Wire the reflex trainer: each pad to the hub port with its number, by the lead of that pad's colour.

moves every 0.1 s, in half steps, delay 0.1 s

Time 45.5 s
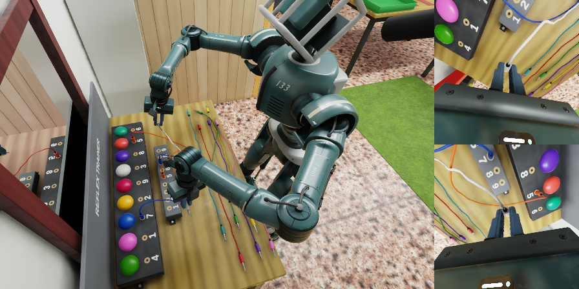C549 R435690431482598496402482493012e472631503 L473690345488599495579513561012e542632306

R448488430465516498500 L431488560527490521500
R448494430465516498500 L431492560527490521500
R449500428463514497500 L432498563527488521500
R448510430463514497500 L434506563527488521500
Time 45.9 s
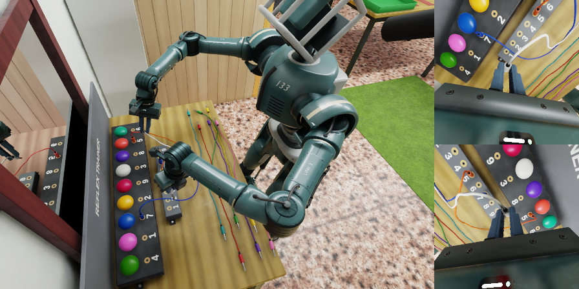C549 R424688417482595473402484509012e471635497 L459688357473596512572511569012e537635310

R451526435465516498500 L439522563529490522500e483528516
R459544443465516498500 L449540557529490522500
R469564457465516498500 L471562547527488521500
R481576473463516497500 L492578533527488521500
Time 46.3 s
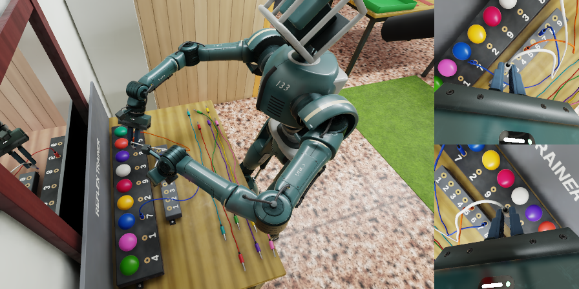C549 R415696405480586452403490523012e471645491 L448696369458587528564507576012e534643313

R491578487463516497500 L509580519527490521500
R497568495467514498500 L516570509527490521500
R501550498475510499500 L515548505520492517500
R500530500482508499500 L510530501514494510500
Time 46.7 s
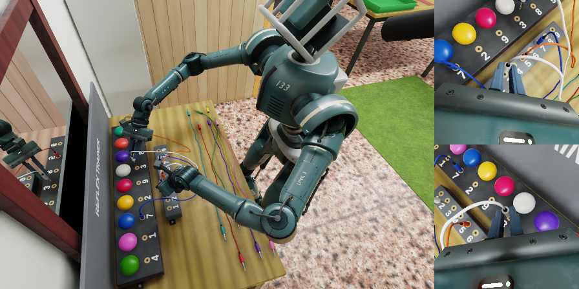C549 R414710403476574438406498533012e474655494 L450709372446575538559502581011e540653311

R499514502 L504512501
hold
L500500500500500500500
hold
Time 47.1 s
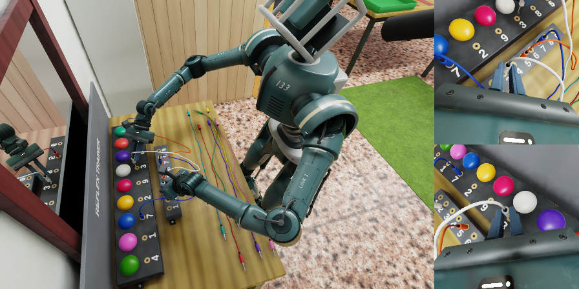C549 R414712403475571434407500536012e476659496 L451712372443571540557500582011e544656311

hold
R502504501 L503502499
R502508501 L504506499
R502512501 L503510499
R500516500 L500514500
